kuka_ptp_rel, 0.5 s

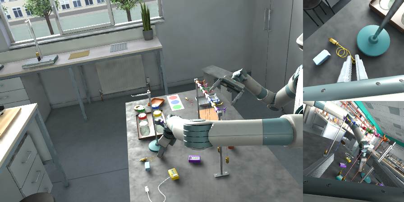R joints 18 38 1 131 -75 62 -53, 488 -138 233, 25 97 -7, 90 -20 39, 128. L joints 101 30 -120 91 74 -52 65, 764 177 16, 43 -4 -90, -9 -100 0, 13. Torso joints 614. Base. Camera 219 1144 932, 43 -77 -46, -90 -41 -15

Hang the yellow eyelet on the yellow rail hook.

R: PTP_REL {A1 0.25, A2 0.10, A3 0.01, A4 0.09, A5 0.03, A6 -0.03, A7 0.32}
L: PTP_REL {A1 2.72, A2 0.28, A3 0.07, A4 -0.03, A5 3.25, A6 -1.00, A7 -2.17}
L: GRIP(8.1)
SET_torso({t1 -2.0})
